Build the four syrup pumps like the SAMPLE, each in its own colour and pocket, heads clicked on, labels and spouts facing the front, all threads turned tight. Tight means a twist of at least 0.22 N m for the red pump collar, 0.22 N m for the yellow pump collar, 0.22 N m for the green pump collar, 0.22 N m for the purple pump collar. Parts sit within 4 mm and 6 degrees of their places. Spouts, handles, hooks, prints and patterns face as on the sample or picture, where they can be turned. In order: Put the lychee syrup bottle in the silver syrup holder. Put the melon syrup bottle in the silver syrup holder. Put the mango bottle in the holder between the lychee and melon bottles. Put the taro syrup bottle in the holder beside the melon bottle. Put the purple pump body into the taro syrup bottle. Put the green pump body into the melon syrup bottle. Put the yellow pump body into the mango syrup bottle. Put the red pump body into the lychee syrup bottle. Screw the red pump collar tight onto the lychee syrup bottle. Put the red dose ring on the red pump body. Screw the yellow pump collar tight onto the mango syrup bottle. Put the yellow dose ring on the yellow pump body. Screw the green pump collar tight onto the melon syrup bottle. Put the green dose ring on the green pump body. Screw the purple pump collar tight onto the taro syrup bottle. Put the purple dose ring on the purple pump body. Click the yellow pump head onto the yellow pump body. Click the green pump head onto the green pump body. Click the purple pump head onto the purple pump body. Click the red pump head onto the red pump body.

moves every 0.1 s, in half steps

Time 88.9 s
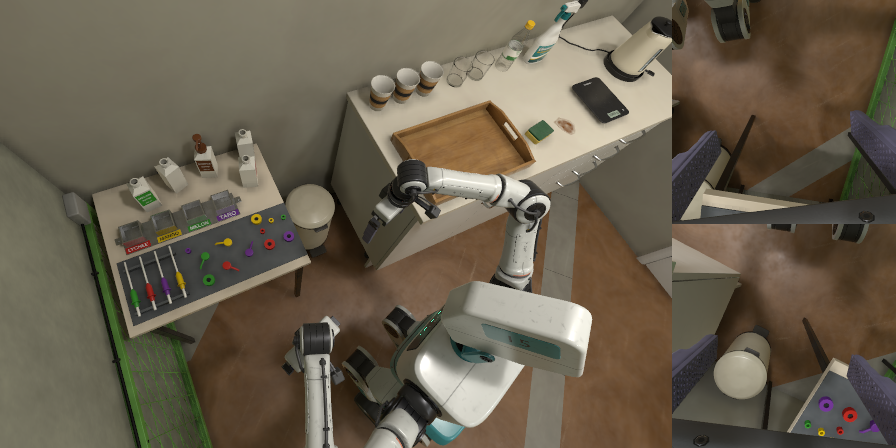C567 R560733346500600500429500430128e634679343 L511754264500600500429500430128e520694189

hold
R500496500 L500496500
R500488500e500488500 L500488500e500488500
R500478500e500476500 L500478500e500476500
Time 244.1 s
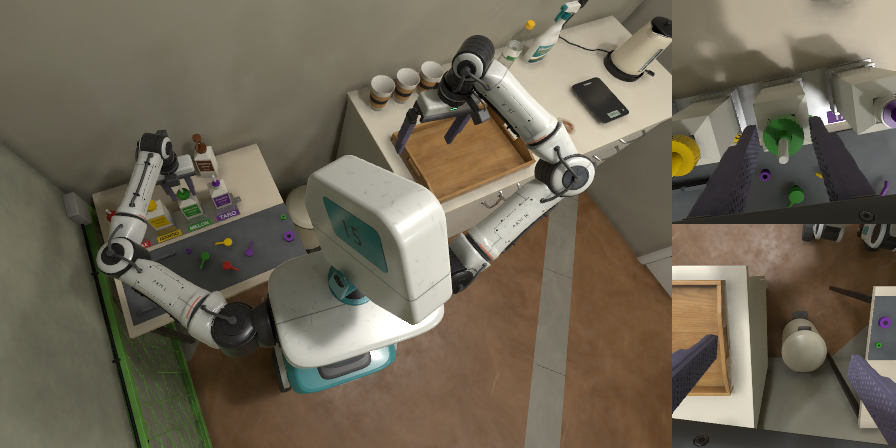C567 R576684381500600500404500471128e634646343 L407773381500600500588500547050e405706306

L500500500500384500500
L500502500500384500500
L500500500500384500500e499500497
L500500500500382500500
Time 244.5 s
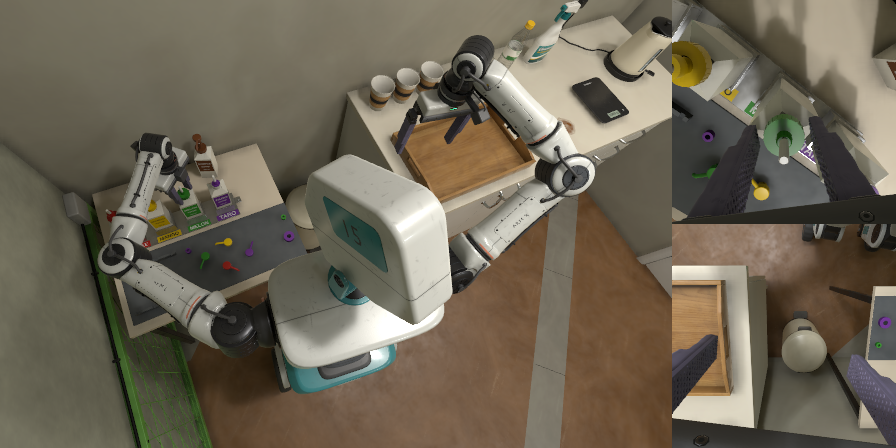C567 R576684381500600500404500471128e634646343 L407773381500600500520500598050e405706306

L500498500500382500500
L500500500500382500500
L500500500500382500500e500502500
L500500500500384500500
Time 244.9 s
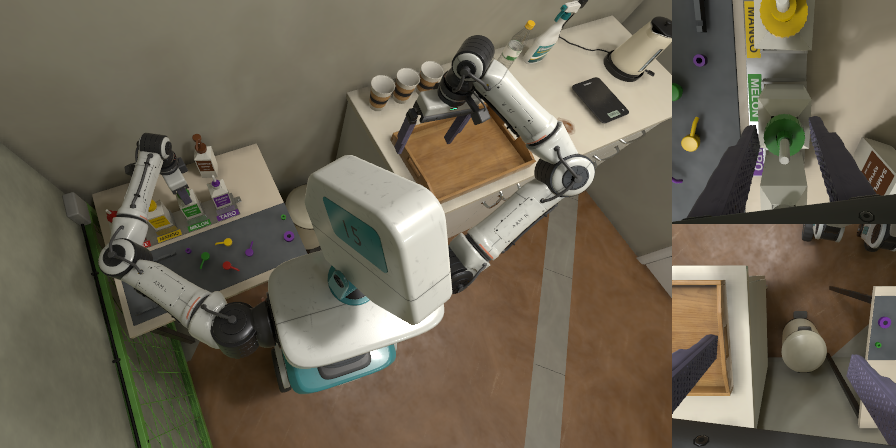C567 R576684381500600500404500471128e633646343 L407773381500600500435500576050e406707306

L500500500500384500500
L500502500500382500500
L500500500500382500500e500500500
L500500500500382500500
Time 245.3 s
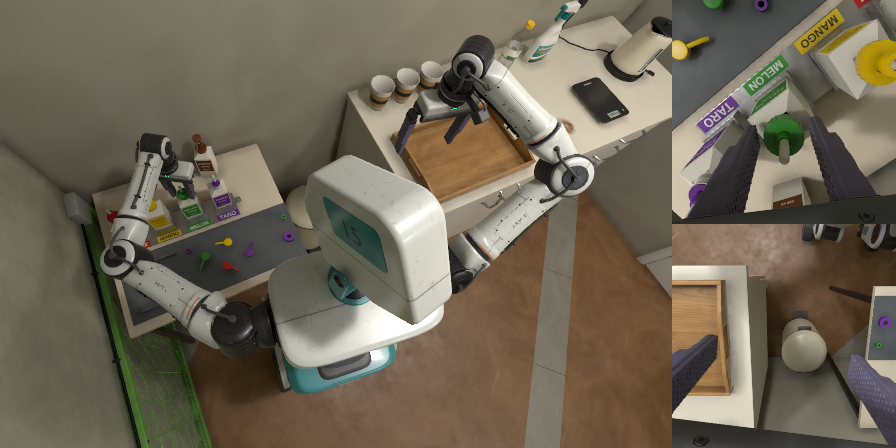C567 R576684381500600500404500471128e633646343 L407773381500600500400500497050e406708306

L500500500500382500500
L500500500500384500500
L500500500500384500500
L500500500500382500500e502504501
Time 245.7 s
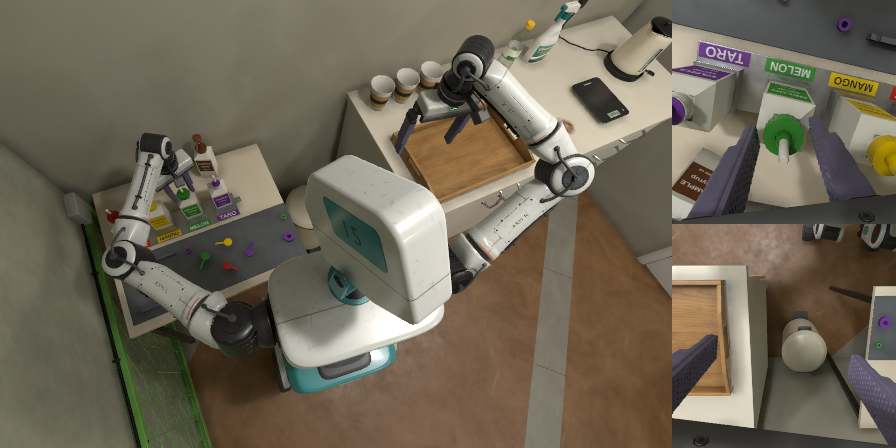C567 R576684381500600500404500471128e633646343 L407772381500600500440500420050e406710306

L500500500500382500500
L500500500501382498500
L500502500500382500500e501504498
L500500500500392500479
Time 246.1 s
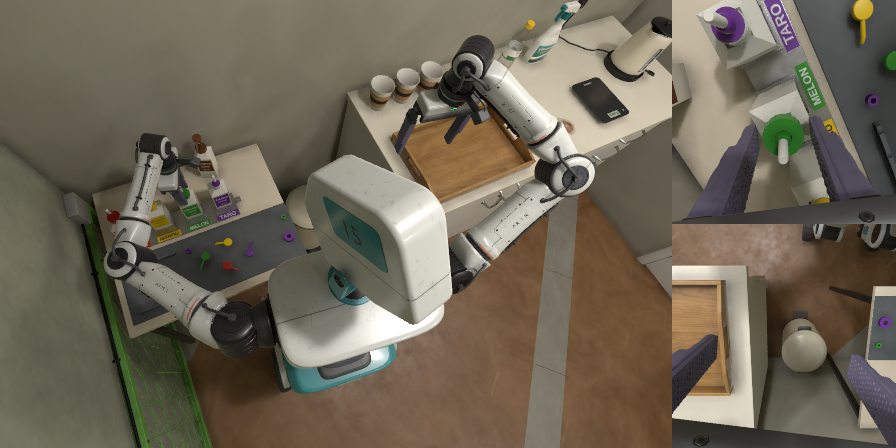C567 R576684381500600500404500471128e634646343 L407773381500600500526500403050e407711306

L502500501500434500500
L500500500500476500500
hold
L498500499500508500500
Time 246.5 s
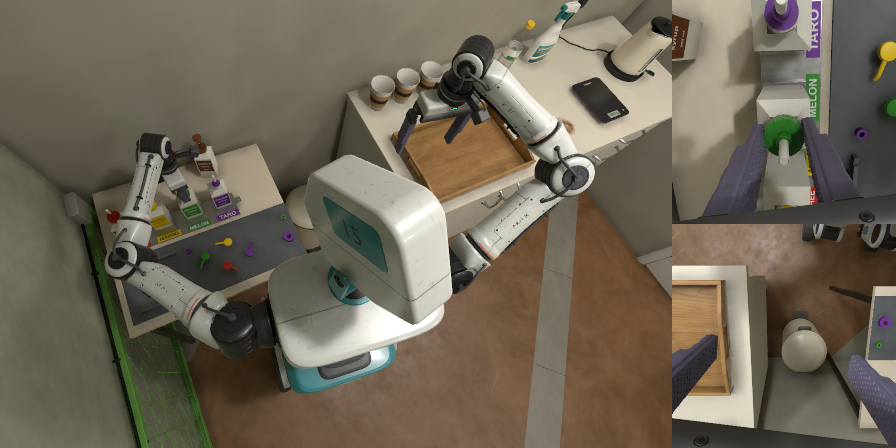C567 R576684381500600500404500471128e634646343 L407773381500600500554500416036e407712307

L500500500500550500500
L500500500500592500492
L500500500500612500500
L500500500500614500500e497490498
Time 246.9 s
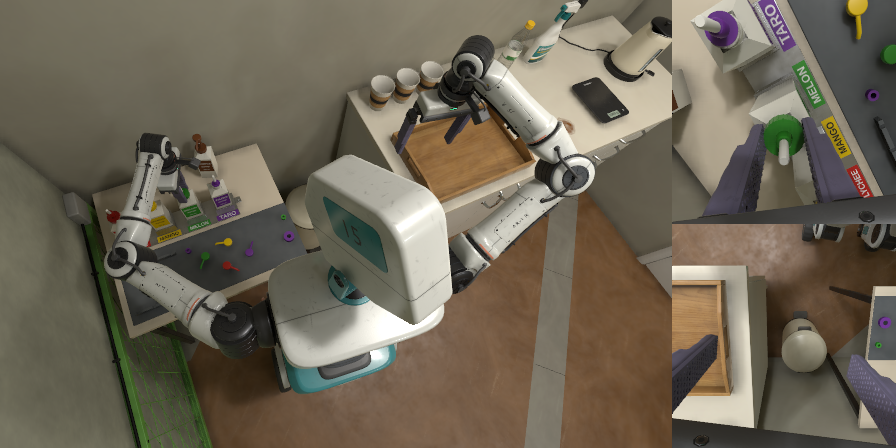C567 R576684381500600500404500471128e634646343 L407773381500600500498500400036e407711306

L500500500500614500500
L500500500500614500500
L500500500500614500500
L500500500500616500500e497488498
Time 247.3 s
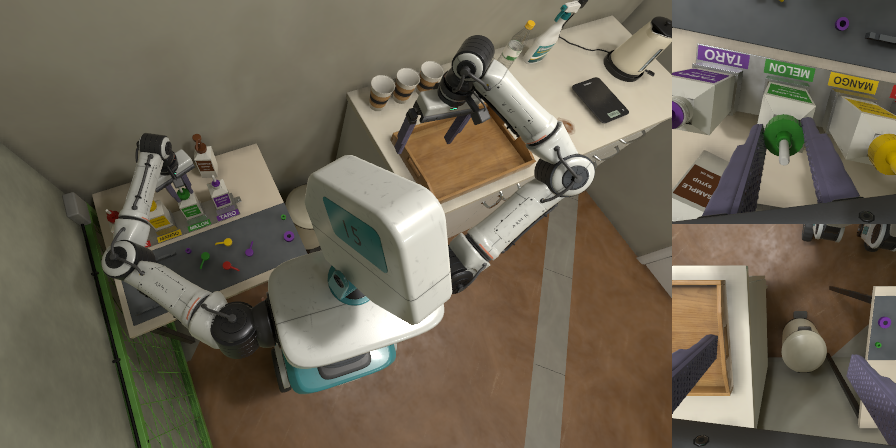C567 R576684381500600500404500471128e634646343 L407773381500600500422500437036e406710306

L500500500500616500500
L500500500500614500500
L500500500500614500500
L500500500500614500500
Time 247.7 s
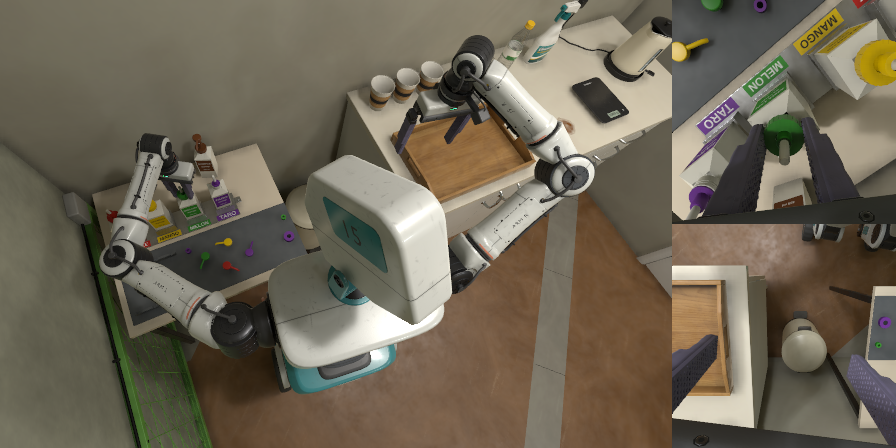C567 R576684381500600500404500471128e633646343 L407773381500600500402500520036e406708306

L500500500500614500500
L500500500500614500500e498488503
L500500500500616500500
L500500500500616500500
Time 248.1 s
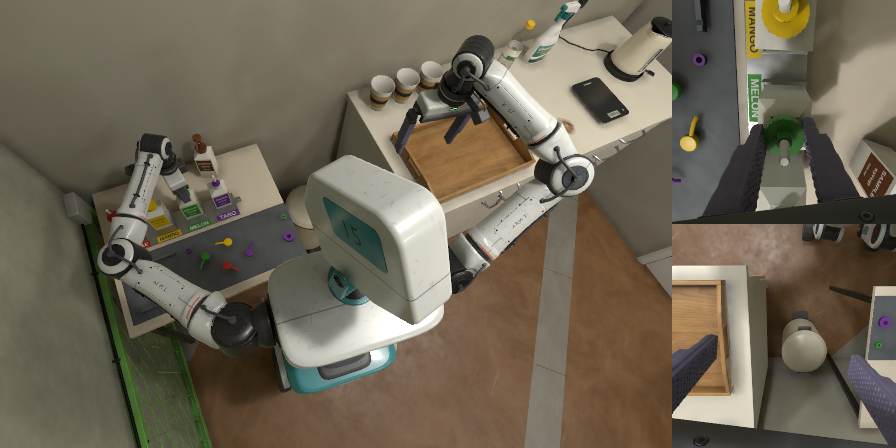C567 R576684381500600500404500471128e633646343 L407773381500600500453500588036e405707306

L500500500500614500500
L500500500500614500500
L500500500500614500500
L500500500500614500500e499492502
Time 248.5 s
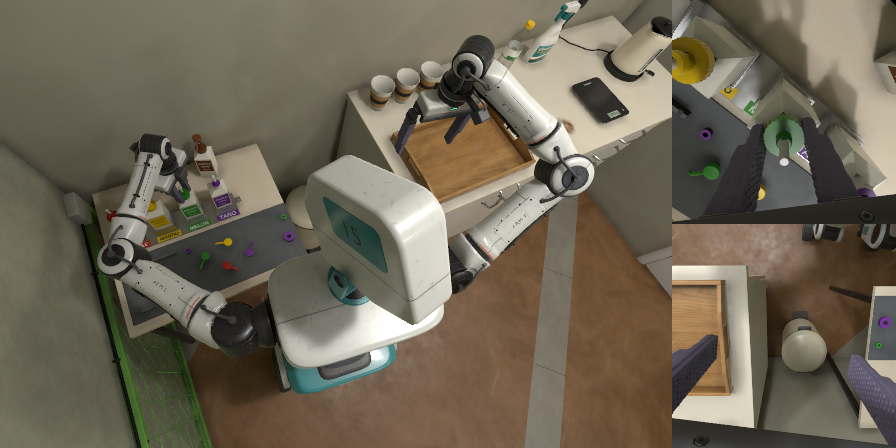C567 R576684381500600500404500471128e633646343 L407773381500600500537500593036e405707306

L500500500500614500500
L500500500500608500500
L500500500500570500500
L500500500500526500500
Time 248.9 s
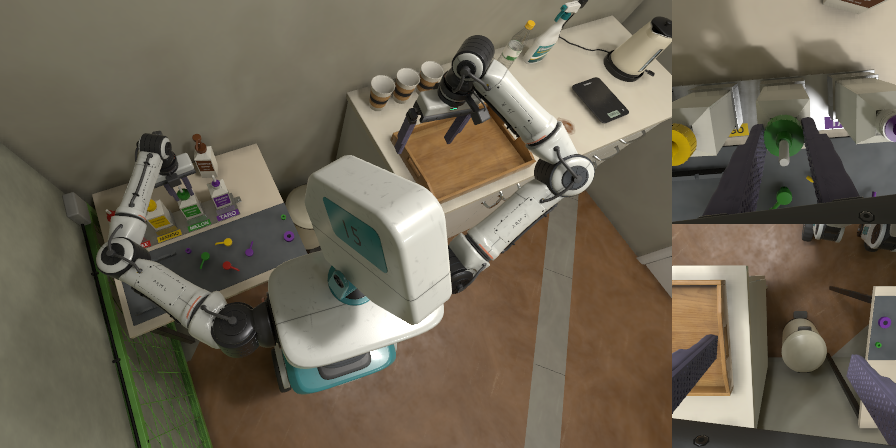C567 R576684381500600500404500471128e633646343 L407773381500600500588500547035e405706306

L500500500500508500504
hold
hold
L500500500500504500500
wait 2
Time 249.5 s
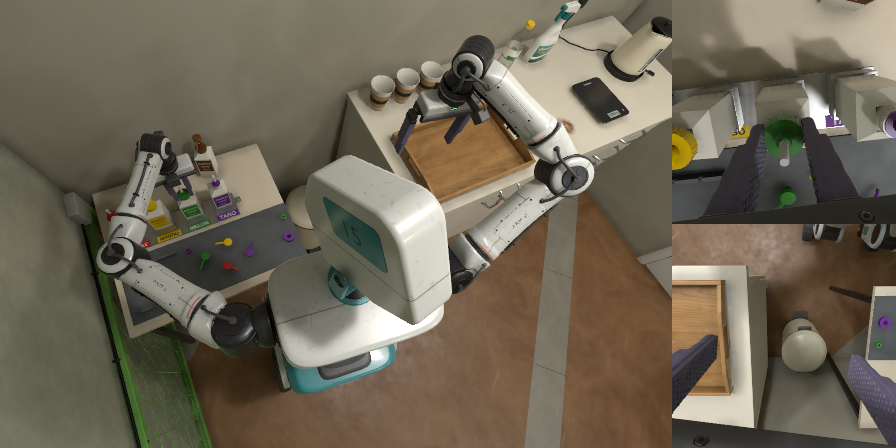C567 R576684381500600500404500471128e633646343 L407773381500600500589500545035e405706306

L500500500500504500515
hold
hold
L500500500500500500500
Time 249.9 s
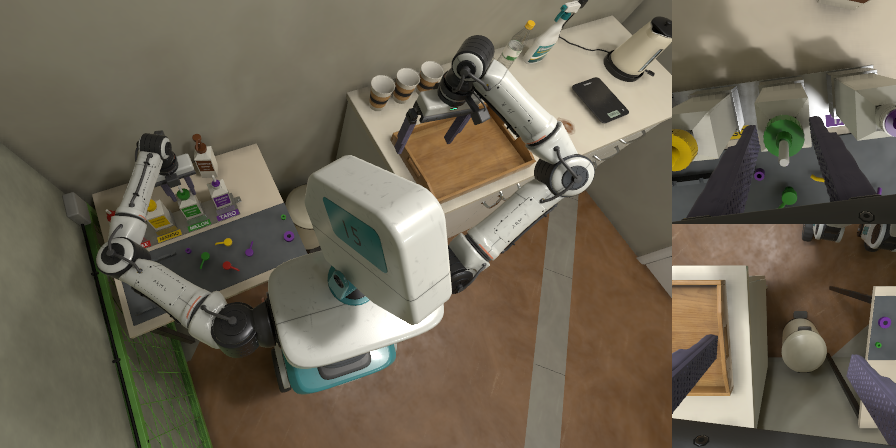C567 R576684381500600500404500471128e633646343 L407773381500600500590500544050e405706306

L500486500
L500462500
L501436498500500500480
L503414499
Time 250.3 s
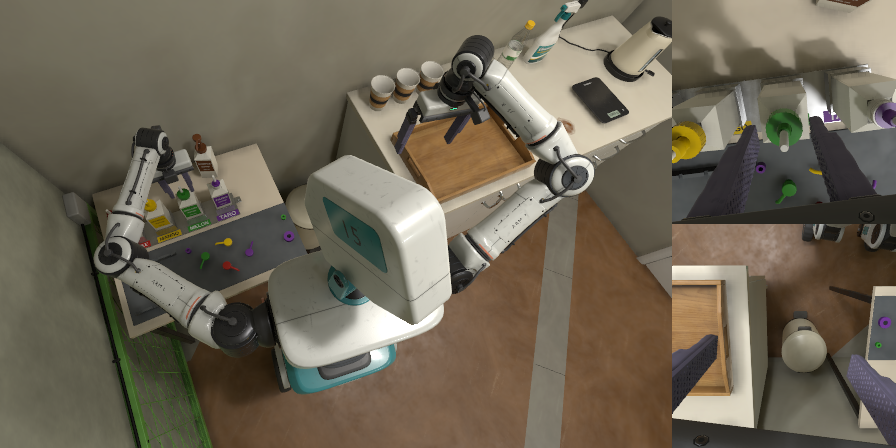C567 R576684381500600500404500471128e633646343 L407765381500600500590500544050e405703306

L514418500e500460507
L533440499e502468508
L557472500e505488510
L582504501e509508515
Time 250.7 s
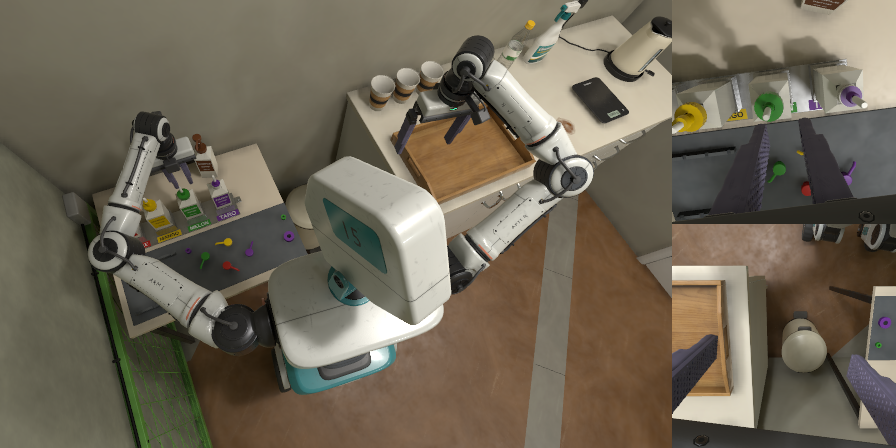C567 R576684381500600500404500471128e633647343 L415752381500600500590500544030e405697307

L593526501
L596542501
L594552500
L592558500
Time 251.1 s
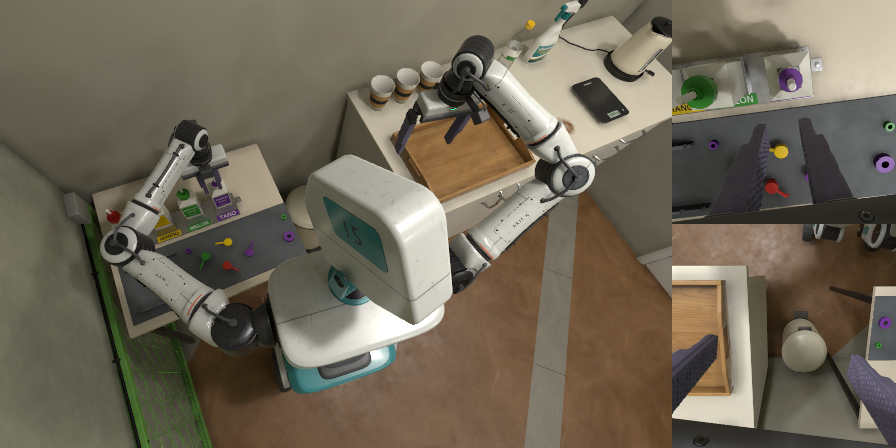C567 R576684381500600500404500471128e634646343 L436760381500600500590500544030e408702312

L590560499
L590560499
L587562500e530526531
L586564502
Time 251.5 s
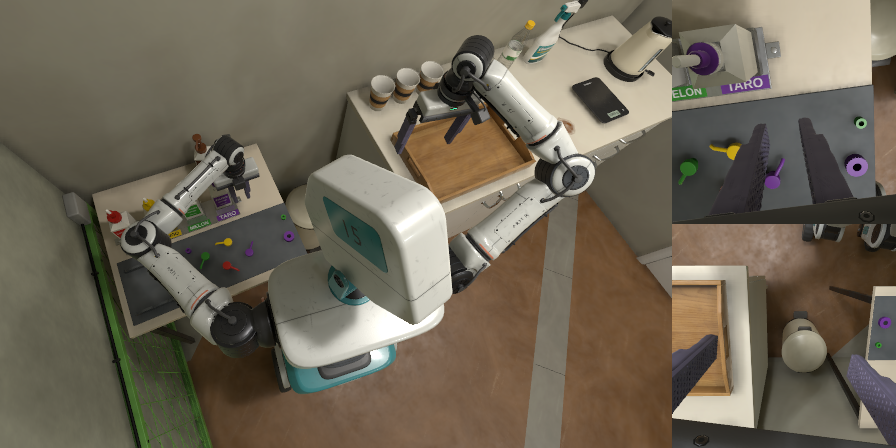C567 R576684381500600500404500471128e634646343 L455774381500600500590500544030e415709318

L584564501
L584566501
L583568500
L581568499
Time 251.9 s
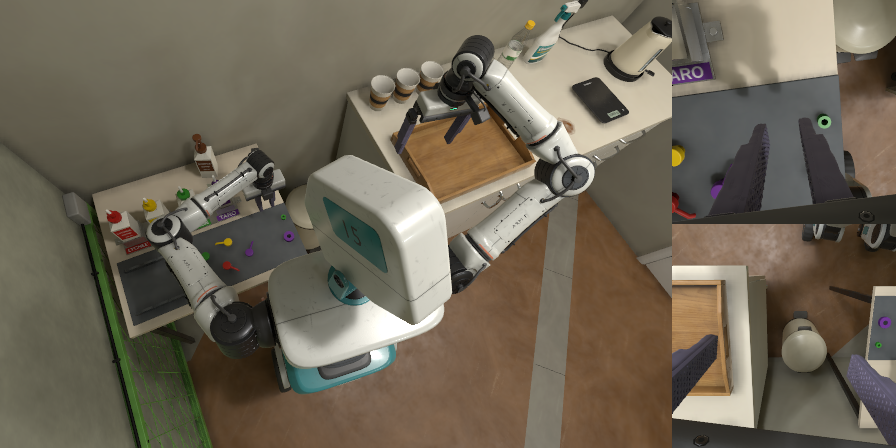C567 R576684381500600500404500471128e633646343 L474789381500600500590500544030e425717325

L571558499
L554544500
L532528501
hold
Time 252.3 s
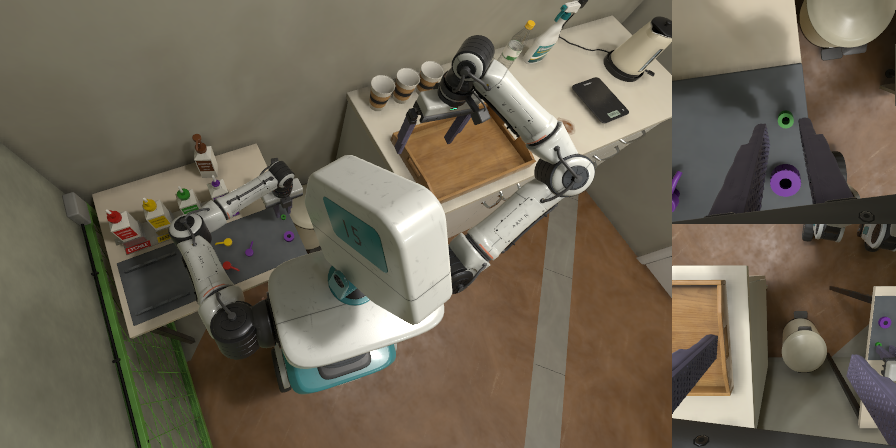C567 R576684381500600500404500471128e633646343 L486799381500600500590500544030e433723329

hold
hold
L500500500
L502504501
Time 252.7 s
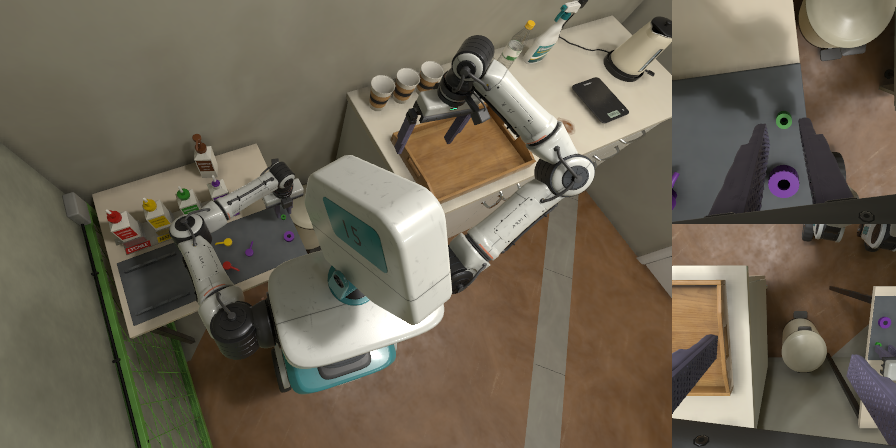C567 R576684381500600500404500471128e633646343 L487799381500600500590500544030e433723329

L500524500
L500544500
L500546500
L499536502
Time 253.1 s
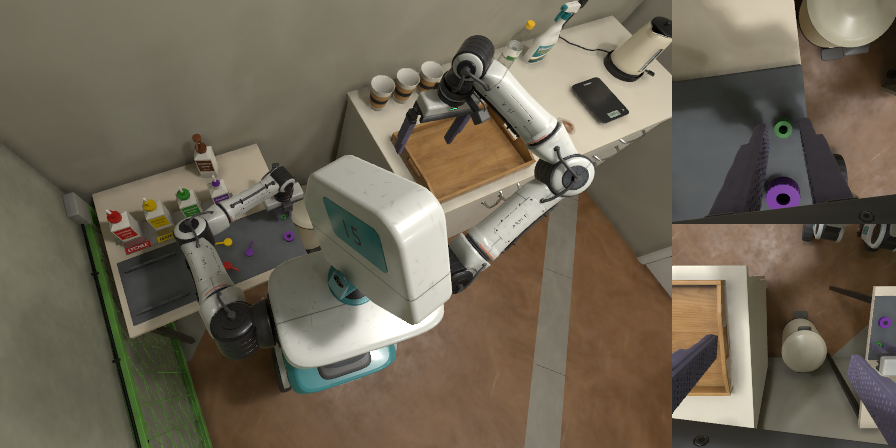C567 R576684381500600500404500471128e633646343 L487807382500600500590500544030e435726329

L500520500
hold
L500500500
L500500500500500500482
hold
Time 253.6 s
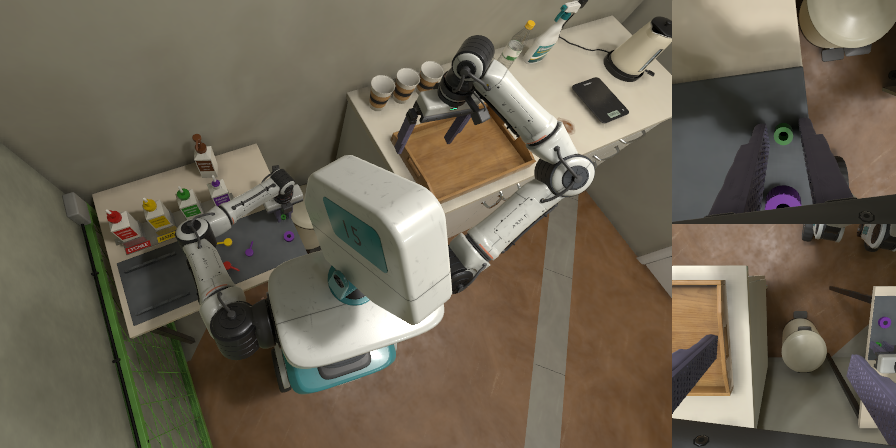C567 R576684381500600500404500471128e633646343 L487809382500600500590500544030e435728328

hold
hold
hold
hold
L500496500500500500495
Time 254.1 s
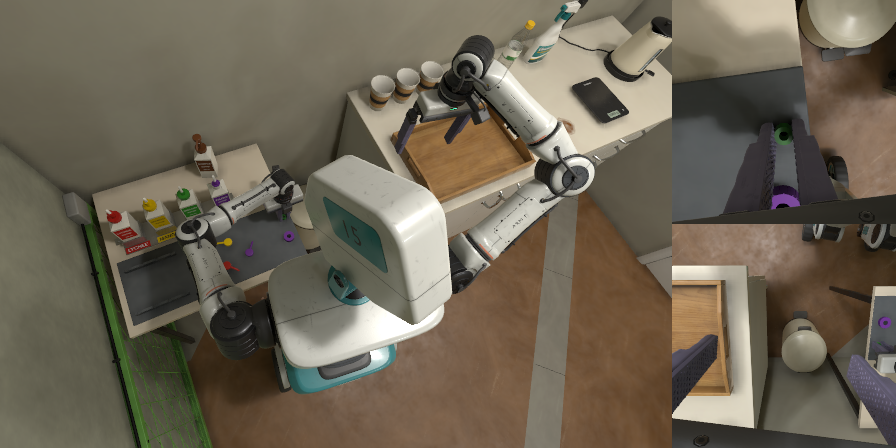C567 R576684381500600500404500471128e633646343 L487809381500600500590500544017e436728328

L498476499
L493452500
L474434500e471464498
L453428499e459458491
